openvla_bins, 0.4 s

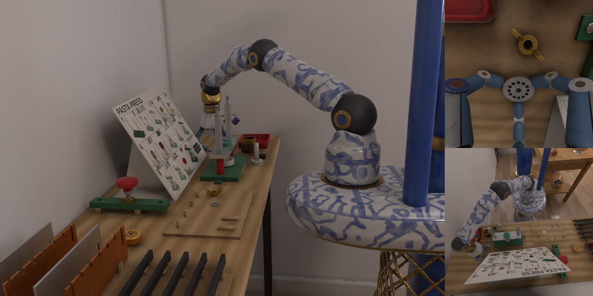R -32 10 1624, 4 96 29, -66 25 -71, 48, tips 0 -33 134, 27 15 134, -28 16 134. Base. Camera 1273, -5 -96 -29

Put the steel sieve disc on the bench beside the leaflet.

128 122 126 128 128 128 100 128 129 127 130 129 129 128 128 128 128 128 128
